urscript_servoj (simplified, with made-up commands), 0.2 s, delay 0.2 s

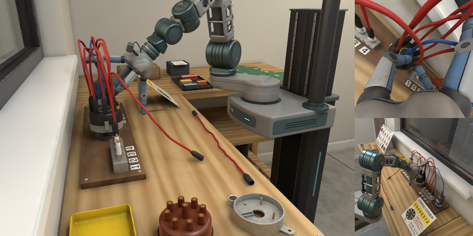R joints 54 -87 8 120 24 8 113, 630 13 1020, 74 0 -67, -3 -100 -4, 21, tips 0 -20 158, 125 0 136, 0 20 157, -124 0 138. Torso joints 574. Base. Camera 755 963 1283, -32 -88 -36, -94 34 -2
servoj([0.9439, -1.5215, 0.1375, 2.0980, 0.4170, 0.1458, 1.9636])
rq_move(222)
set_thumb([0.000, -0.020, 0.158])
set_index([0.125, 0.000, 0.136])
set_middle([0.000, 0.020, 0.157])
set_ring([-0.124, 0.000, 0.138])
set_torso([0.574])
set_base([0.000, 0.000, 0.0000])

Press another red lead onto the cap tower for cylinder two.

servoj([0.9422, -1.5171, 0.1414, 2.0935, 0.4154, 0.1450, 1.9629])
rq_move(239)
set_thumb([0.000, -0.013, 0.158])
set_index([0.124, 0.000, 0.138])
set_middle([0.000, 0.016, 0.157])
set_ring([-0.124, 0.000, 0.139])
set_base([0.000, 0.000, 0.0002])
